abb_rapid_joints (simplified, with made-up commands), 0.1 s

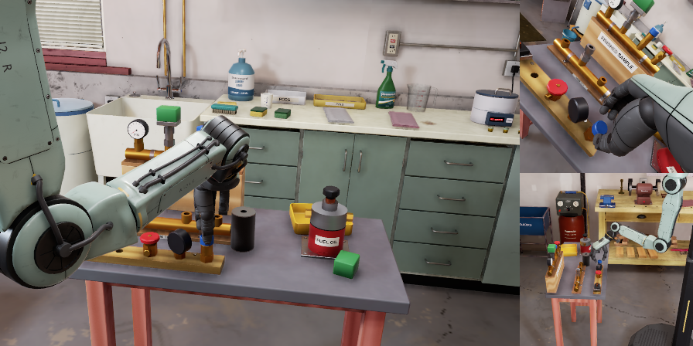R joints 11 -1 104 26 -75 -43, 538 14 92, 1 1 -100, 85 53 1, 39, tips 19 28 149, 31 85 150, 8 85 150, -13 49 79. Torso joints 835. Base. Camera -210 -403 530, 87 35 -34, 39 -92 5
MoveAbsJ [11.0,-1.2,103.8,26.0,-75.0,-43.5], v10, fine, tool0;
g_MoveTo 38.5;
Set_thumb [19.2,27.6,148.6];
Set_index [30.9,85.1,150.0];
Set_middle [8.3,85.5,149.8];
Set_ring [-13.4,48.7,79.3];
Set_torso [835.3];
Set_base [0.0,0.0,0.0];

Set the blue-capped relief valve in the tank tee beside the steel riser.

MoveAbsJ [11.1,-1.5,102.3,26.2,-73.4,-44.4], v80, fine, tool0;
g_MoveTo 30.5;
Set_thumb [19.2,31.6,148.7];
Set_index [30.9,80.0,150.0];
Set_middle [8.3,80.4,149.8];
Set_ring [-13.4,48.7,79.4];
